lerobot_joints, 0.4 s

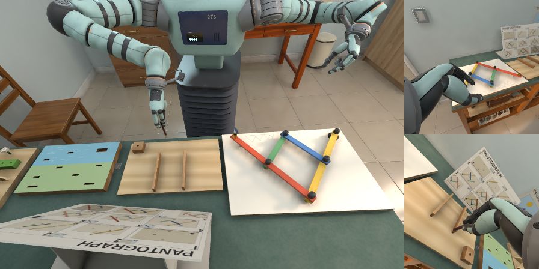R joints 101 55 -98 126 65 -85 127, 484 -91 946, 15 -2 -99, 98 10 14, 0, tips 13 30 105, 19 39 104, 6 46 106. L joints -49 51 66 127 135 -75 36, 248 449 1030, 16 -62 -77, -97 -25 0, 16, tips 13 -20 105, 13 -60 106, 5 -37 62. Torso joints 232. Base. Camera 887 139 1380, -64 -15 -75, -16 99 -7
{"right_j1.pos": 101.2, "right_j2.pos": 54.8, "right_j3.pos": -97.6, "right_j4.pos": 125.8, "right_j5.pos": 65.4, "right_j6.pos": -85.4, "right_j7.pos": 126.8, "right_grip.pos": 0, "right_thumb_x.pos": 12.9, "right_thumb_y.pos": 30.4, "right_thumb_z.pos": 104.8, "right_index_x.pos": 18.9, "right_index_y.pos": 38.9, "right_index_z.pos": 104.4, "right_middle_x.pos": 5.7, "right_middle_y.pos": 45.9, "right_middle_z.pos": 105.8, "left_j1.pos": -49.2, "left_j2.pos": 51.3, "left_j3.pos": 66.3, "left_j4.pos": 126.5, "left_j5.pos": 135.2, "left_j6.pos": -75.0, "left_j7.pos": 36.4, "left_grip.pos": 19, "left_thumb_x.pos": 12.6, "left_thumb_y.pos": -19.9, "left_thumb_z.pos": 104.6, "left_index_x.pos": 12.7, "left_index_y.pos": -59.5, "left_index_z.pos": 105.6, "left_middle_x.pos": 5.5, "left_middle_y.pos": -36.6, "left_middle_z.pos": 62.2, "t1.pos": 231.5, "forward.pos": 0.0, "left.pos": 0.0, "turn_left.pos": 0.0}

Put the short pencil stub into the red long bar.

{"right_j1.pos": 101.3, "right_j2.pos": 49.4, "right_j3.pos": -95.6, "right_j4.pos": 123.1, "right_j5.pos": 61.4, "right_j6.pos": -74.2, "right_j7.pos": 111.4, "right_grip.pos": 0, "right_thumb_x.pos": 12.9, "right_thumb_y.pos": 32.5, "right_thumb_z.pos": 104.2, "right_index_x.pos": 19.6, "right_index_y.pos": 41.9, "right_index_z.pos": 105.1, "right_middle_x.pos": 5.6, "right_middle_y.pos": 43.9, "right_middle_z.pos": 104.8, "left_j1.pos": -49.1, "left_j2.pos": 51.2, "left_j3.pos": 66.0, "left_j4.pos": 126.5, "left_j5.pos": 135.1, "left_j6.pos": -74.9, "left_j7.pos": 36.3, "left_grip.pos": 20, "left_thumb_x.pos": 13.0, "left_thumb_y.pos": -19.7, "left_thumb_z.pos": 104.6, "left_index_x.pos": 12.3, "left_index_y.pos": -59.7, "left_index_z.pos": 105.1, "left_middle_x.pos": 5.6, "left_middle_y.pos": -36.7, "left_middle_z.pos": 61.9, "t1.pos": 232.5, "forward.pos": 0.0, "left.pos": 0.1, "turn_left.pos": 0.0}
